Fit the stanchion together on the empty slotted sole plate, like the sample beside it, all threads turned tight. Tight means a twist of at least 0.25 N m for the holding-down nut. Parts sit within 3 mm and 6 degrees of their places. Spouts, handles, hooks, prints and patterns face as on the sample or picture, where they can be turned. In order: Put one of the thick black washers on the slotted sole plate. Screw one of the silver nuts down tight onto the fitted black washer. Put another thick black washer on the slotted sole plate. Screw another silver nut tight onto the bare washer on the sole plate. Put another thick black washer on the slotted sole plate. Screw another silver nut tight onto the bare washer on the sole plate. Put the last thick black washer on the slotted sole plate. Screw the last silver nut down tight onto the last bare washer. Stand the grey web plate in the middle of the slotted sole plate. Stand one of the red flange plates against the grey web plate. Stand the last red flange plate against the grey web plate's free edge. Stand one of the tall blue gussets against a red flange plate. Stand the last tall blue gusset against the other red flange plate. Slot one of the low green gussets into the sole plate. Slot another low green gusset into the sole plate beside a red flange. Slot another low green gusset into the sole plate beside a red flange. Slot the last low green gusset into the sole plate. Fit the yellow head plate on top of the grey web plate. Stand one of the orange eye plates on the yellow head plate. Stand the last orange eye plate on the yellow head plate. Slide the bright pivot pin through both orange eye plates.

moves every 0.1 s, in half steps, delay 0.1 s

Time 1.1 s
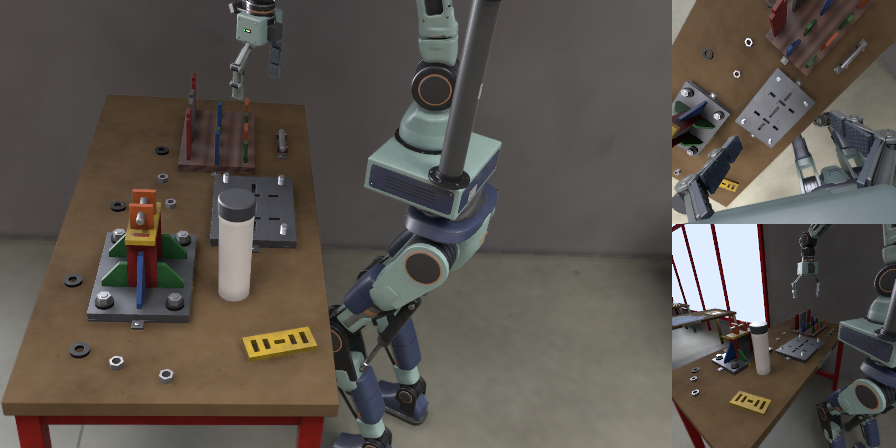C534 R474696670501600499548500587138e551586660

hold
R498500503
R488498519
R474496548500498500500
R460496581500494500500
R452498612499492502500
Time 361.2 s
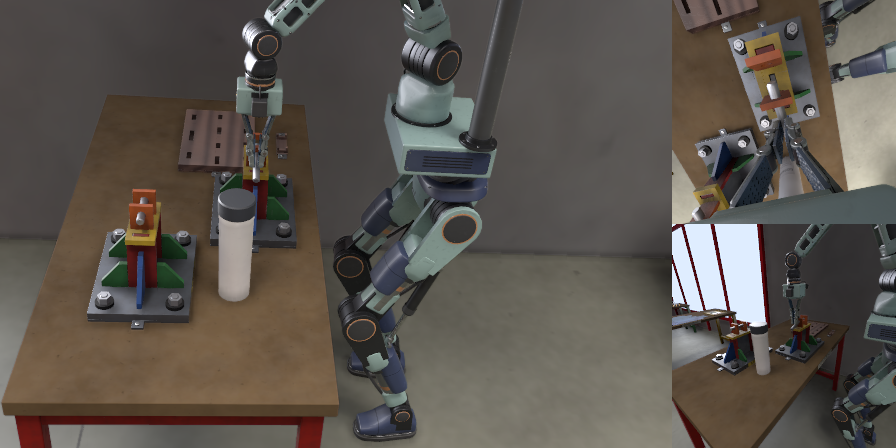C534 R478721636501600502600499508005e538594661

R499500521
R497502527
R499504528
R498508525
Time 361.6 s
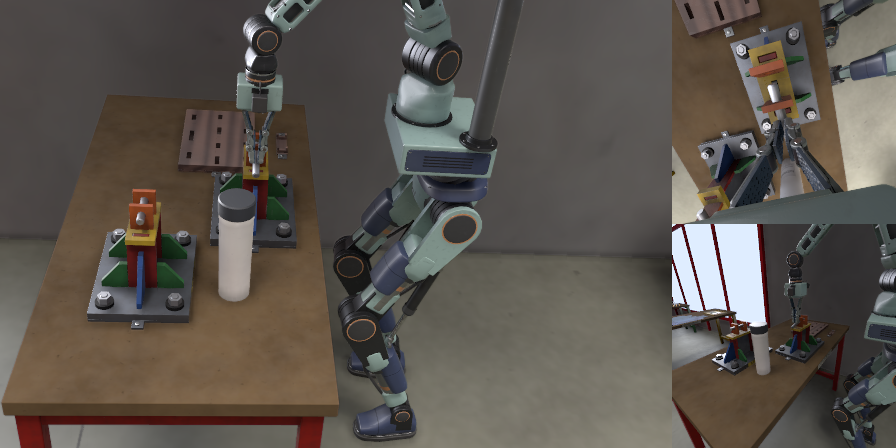C534 R477720639501600501600499508005e539593663

R500508519503500499497
R500510514
hold
hold
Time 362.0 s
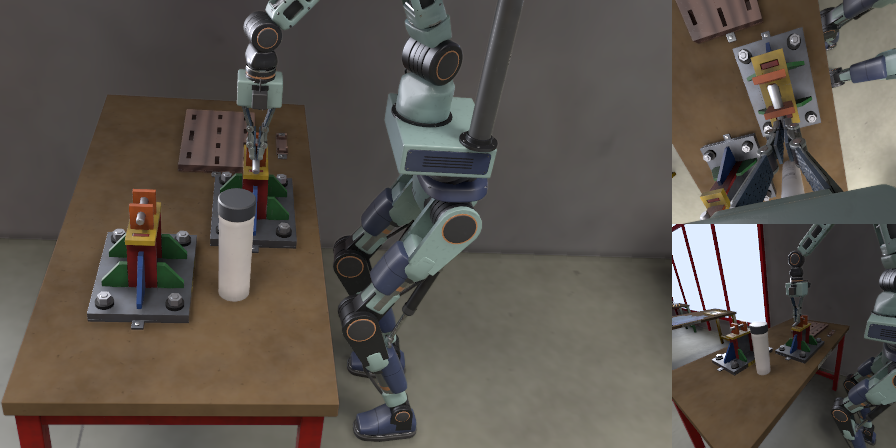C534 R477720642500600502600499508000e539593664

hold
hold
hold
R501504503
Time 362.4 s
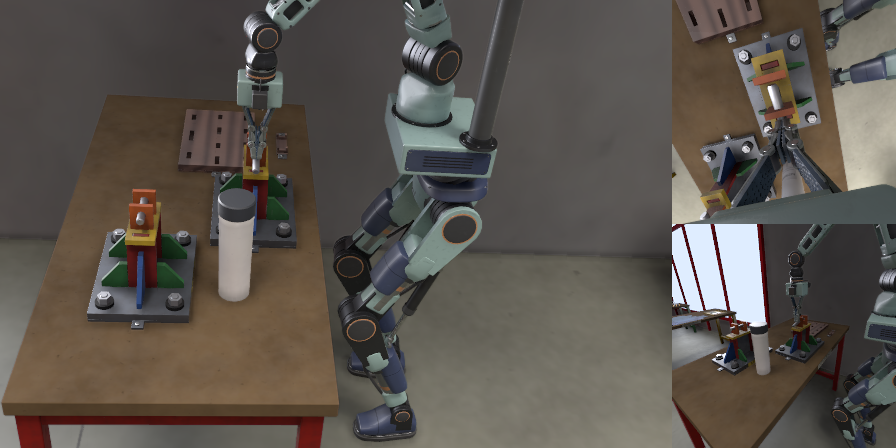C534 R477720642500600502600499508000e539593664

R500496500501500498524
R500494500
hold
hold
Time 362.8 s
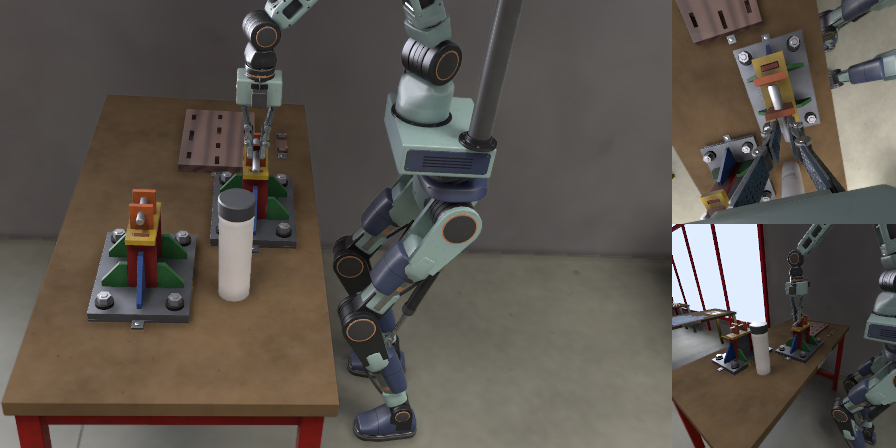C534 R477719642501600503600499508021e540593664

hold
hold
R499500497
R499502490504500500500
R503506481511500502500
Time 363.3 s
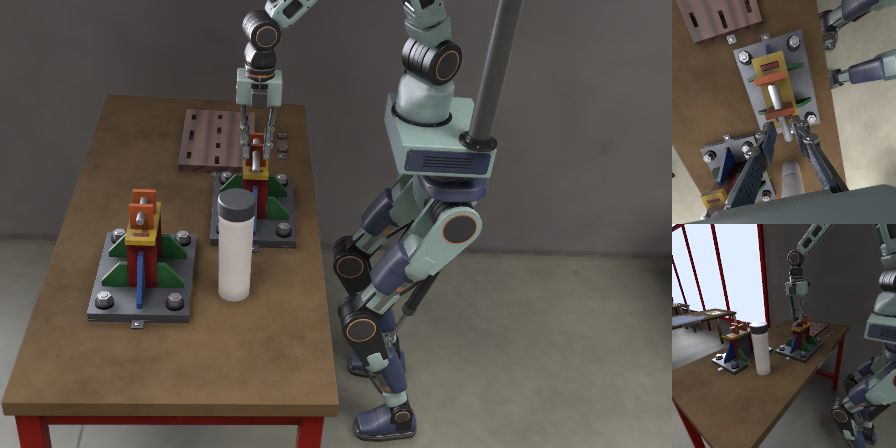C534 R477719642501600503600499508030e540593664

R503510473516500501500
R502514471519500500500
R500516474516500501500
R503516481512500503500
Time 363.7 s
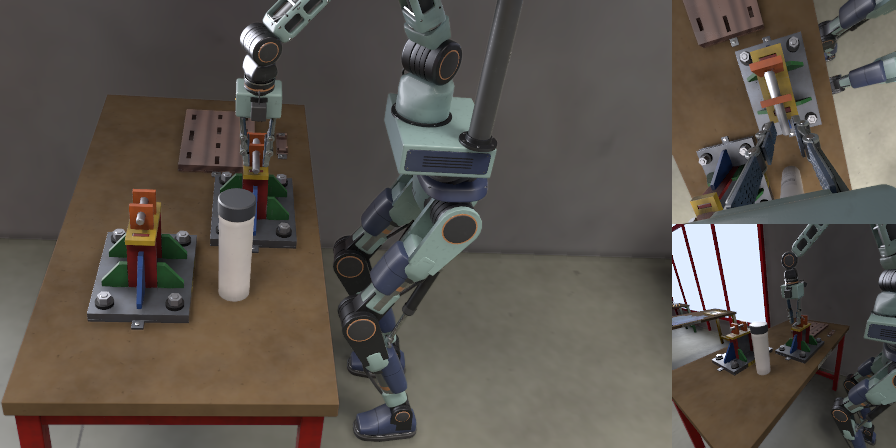C534 R478721636501599515600498508030e539596657

R502510489506500502500
hold
hold
hold
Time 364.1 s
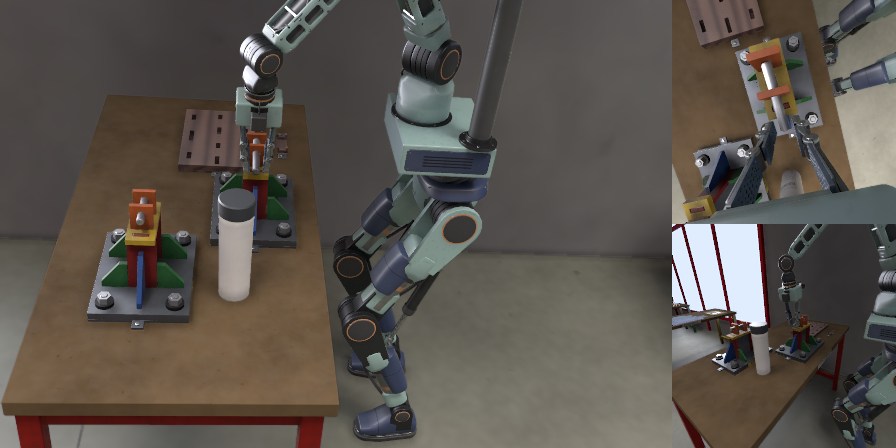C534 R478723634500598519600499508030e538598652

hold
R500504500
R500510500503500499500
R500510500
hold
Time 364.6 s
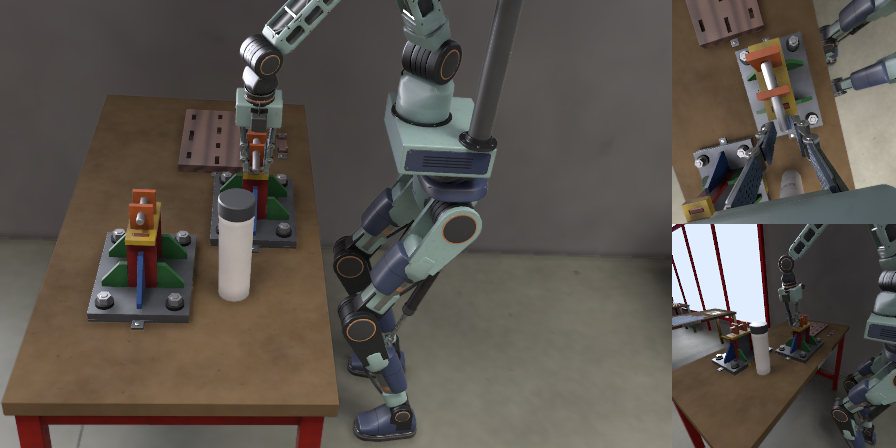C534 R478724634500598519600498508030e537599651

R500502500
R500502500500500500477
hold
hold
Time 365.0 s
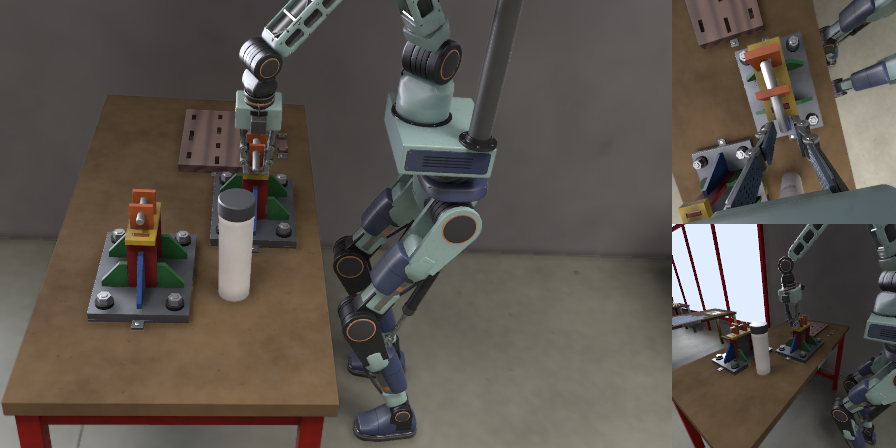C534 R478725634500598520600498508028e537599651

hold
hold
hold
hold
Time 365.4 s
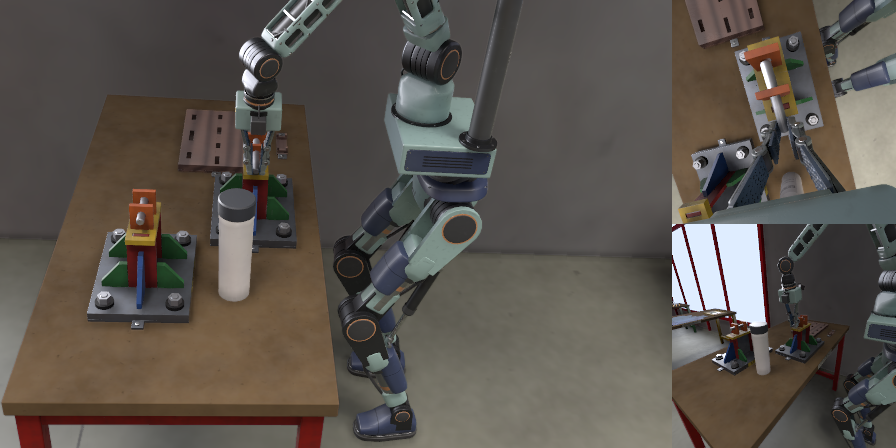C534 R478725634500598520600498508015e537599651

hold
R500496500493500500500
R500492500488500500500
R501490503484500499500
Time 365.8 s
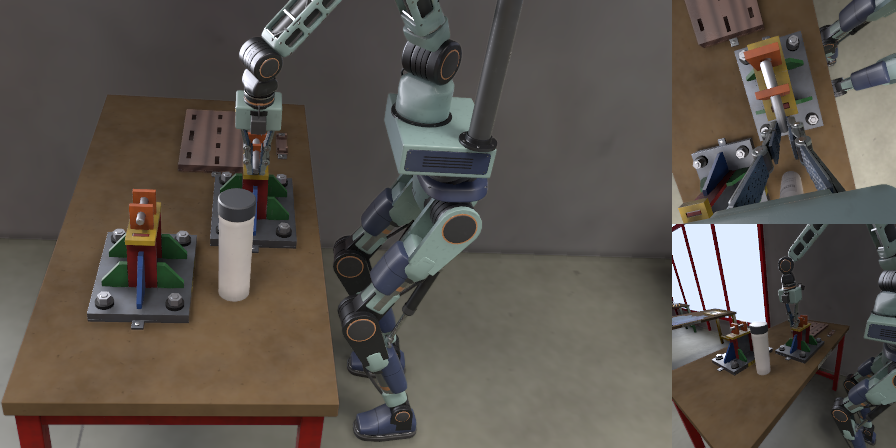C534 R478725634500598518600498508014e537599652

R499490502482500498500
R499490502482500498500
R502490501485500498500
R500492500491500499500
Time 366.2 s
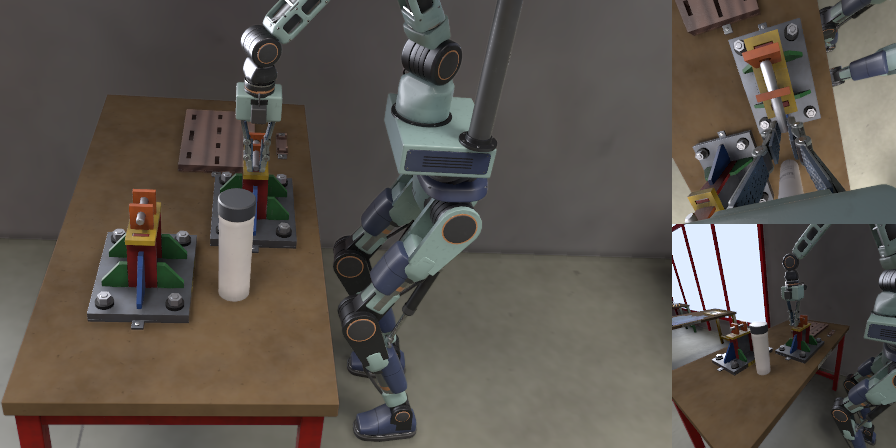C534 R478723634501600505600498508014e537595659

R500494500496500500500
hold
hold
hold
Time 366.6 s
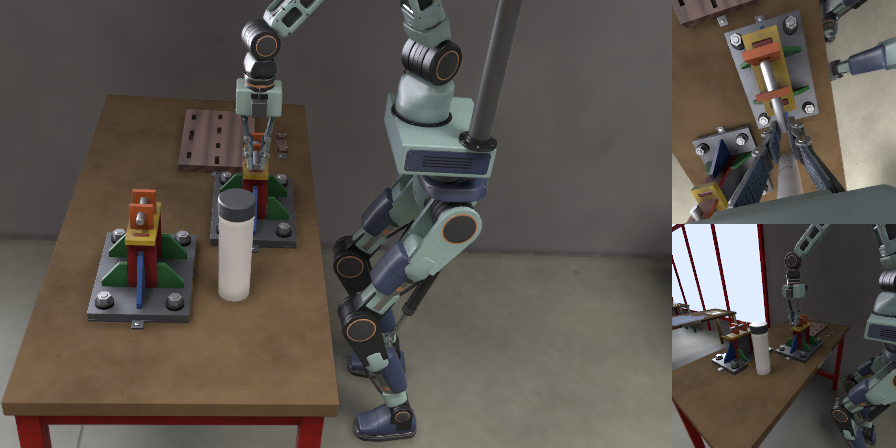C534 R478722634502600500600498508014e538594661

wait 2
R500498504
R500498507
R499498509
R499500509
R500500512
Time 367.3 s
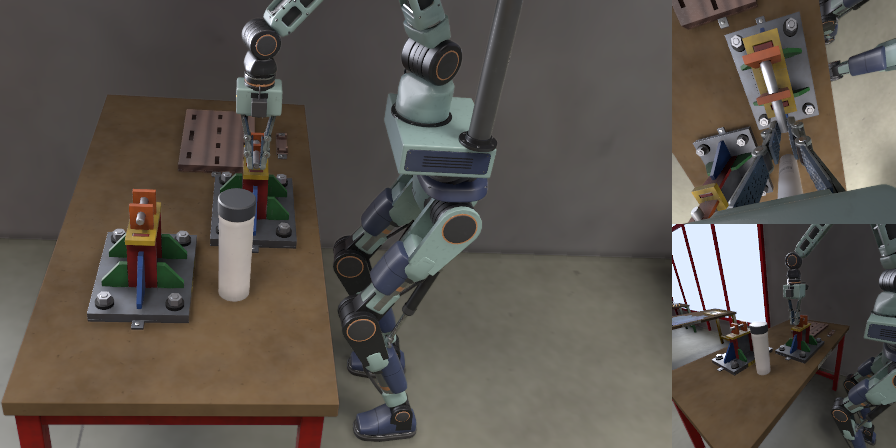C534 R478722635502600500600498508014e538594662

R500498512
R500498507
hold
hold
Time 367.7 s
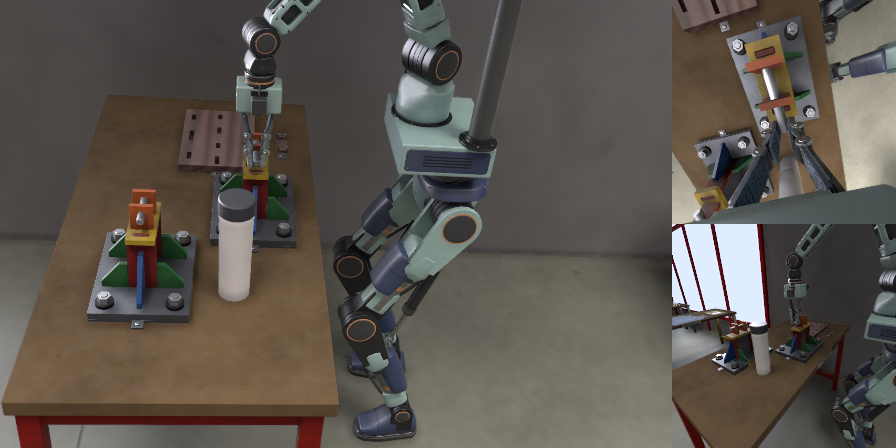C534 R478722637502600500600498508014e538594663

hold
hold
R500498507
R500498514
R499498521
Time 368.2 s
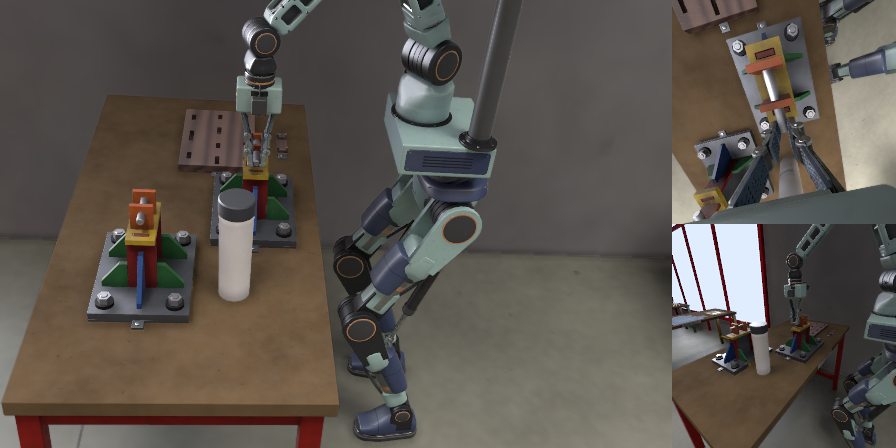C534 R478722638502600500600498508014e538594663

R497500519
R498500518
R499500513
R499498509
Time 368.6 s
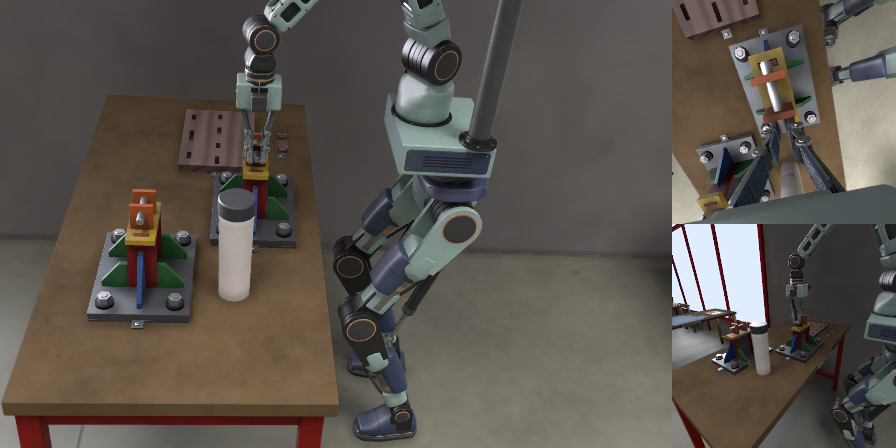C534 R477722642502600500600498508014e538593664

R498498506
hold
hold
hold
R502500501500500500517
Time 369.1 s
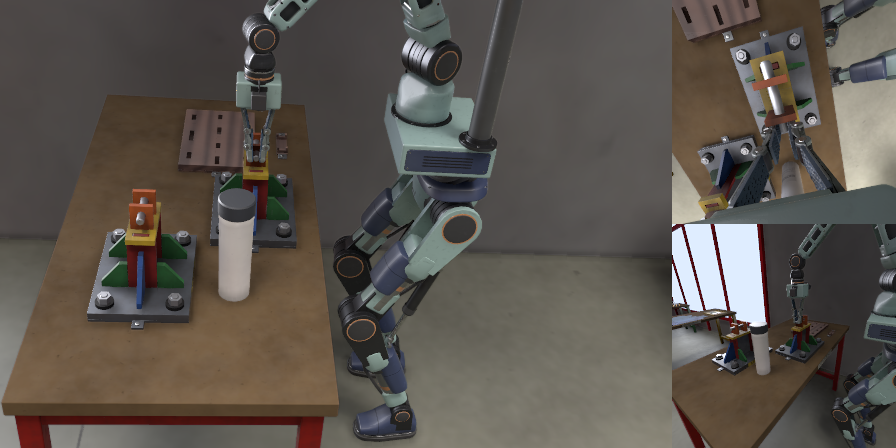C534 R477722643502600500600498508014e538593665

hold
R500500500
hold
hold
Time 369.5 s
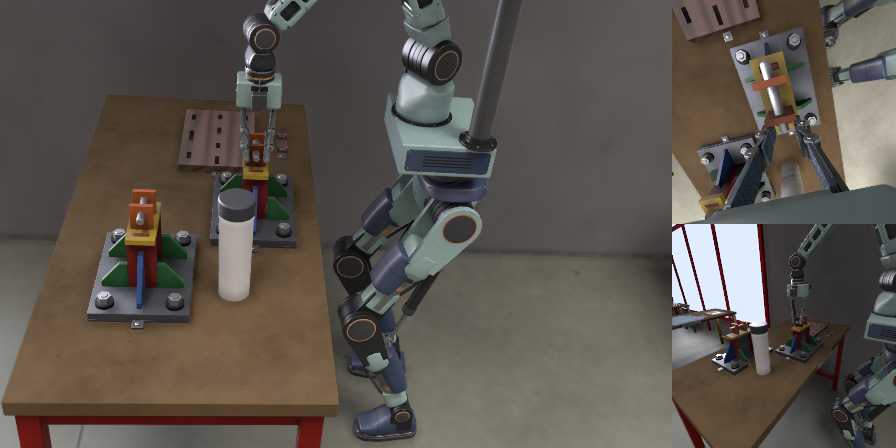C534 R477722643502600500600498508031e538593665

hold
R500490500
R501472498
R501452484500500500540
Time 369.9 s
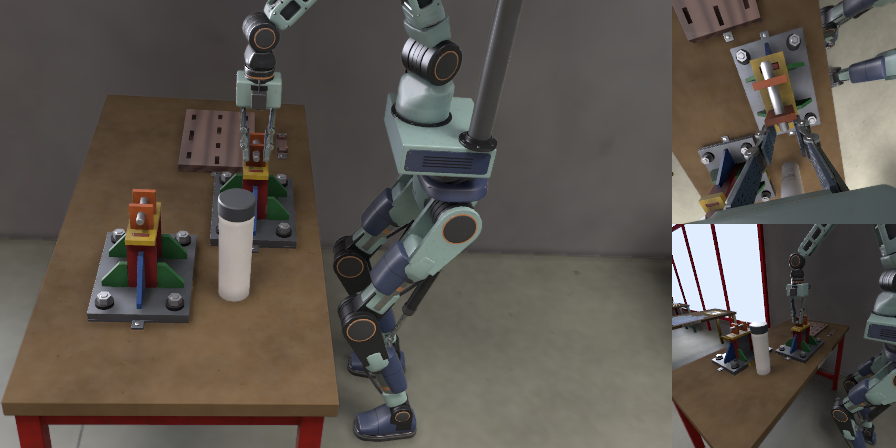C534 R477721643502600500600498508032e538593665

R501442458500500500540
R502440437500500500540
R502446430500502500540
R501458439500502500540
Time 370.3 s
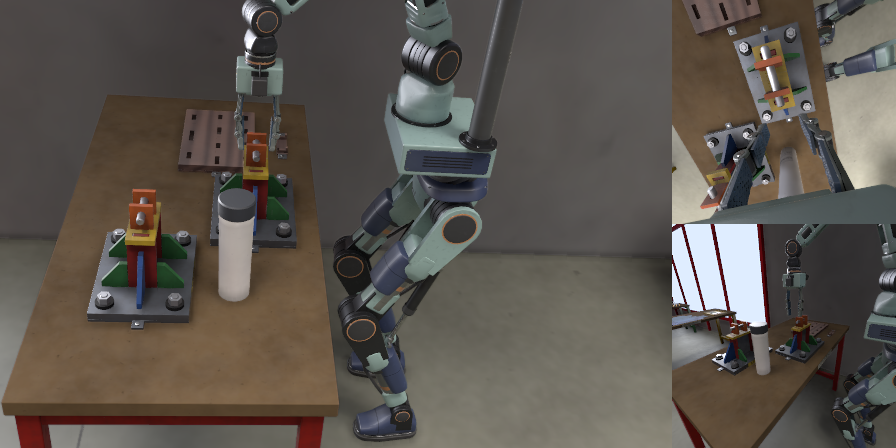C534 R477709633502600500600499508061e543591666

R501474458500500500540
R500488478500498500528
hold
hold
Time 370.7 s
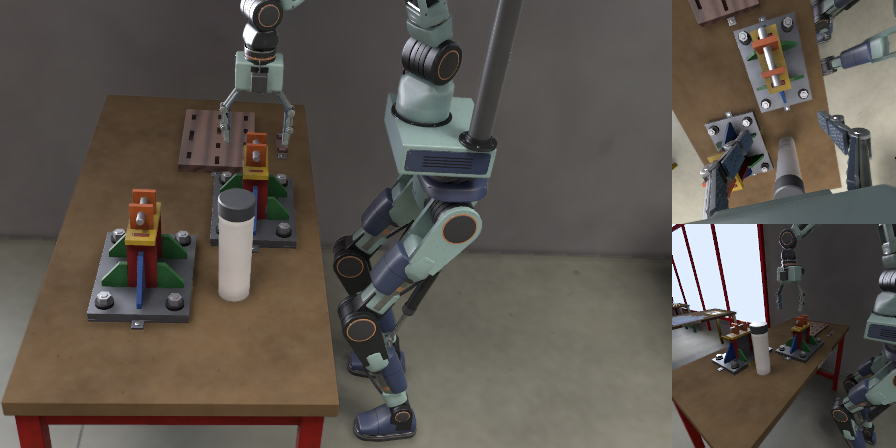C534 R477703626501600500600499508110e544591663

hold
hold
hold
hold
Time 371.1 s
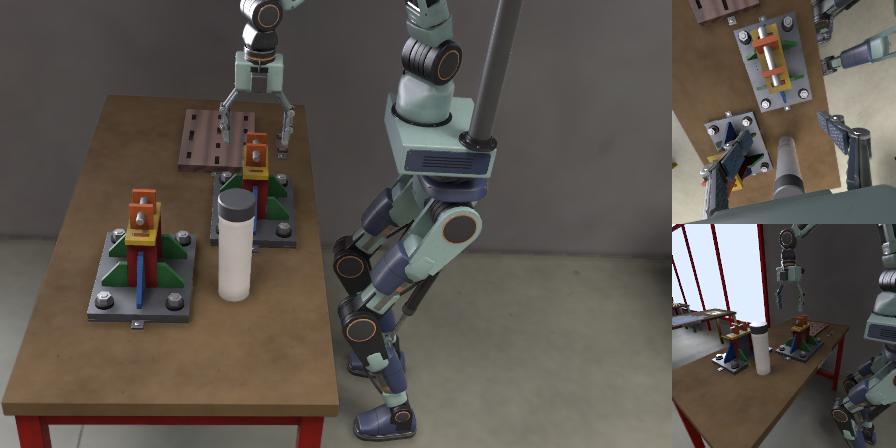C534 R477704626502600500600498508110e544591663

hold
hold
hold
hold
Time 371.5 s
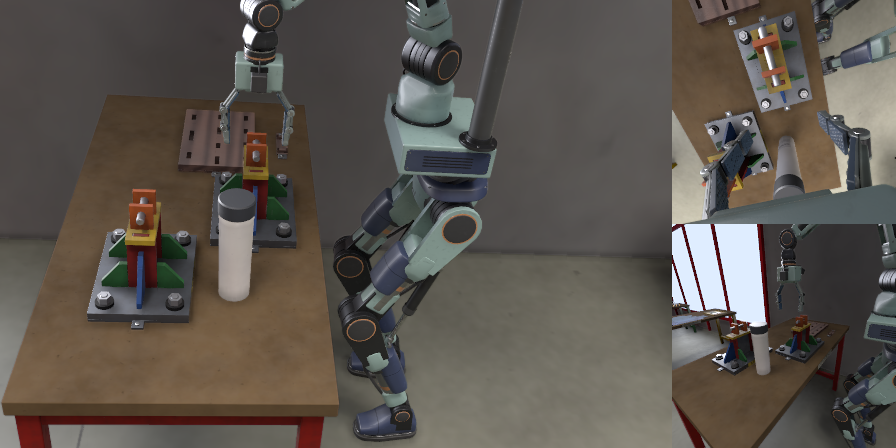C534 R477704626501600500600499508110e544591663

hold
hold
hold
hold
